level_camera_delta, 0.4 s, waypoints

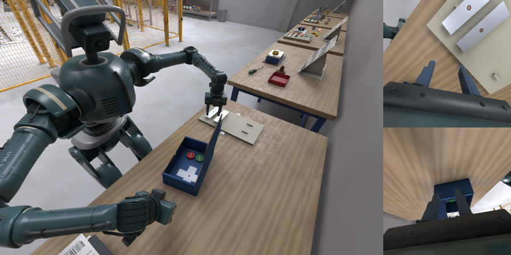R -59 564 258, 23 83 51, -92 2 38, 34. L 147 585 776, -1 100 1, 100 1 -2, 52. Base. Camera 697, 3 67 74, 100 -5 0

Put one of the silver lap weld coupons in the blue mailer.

R500500500 L564508576500553501500 B500500500
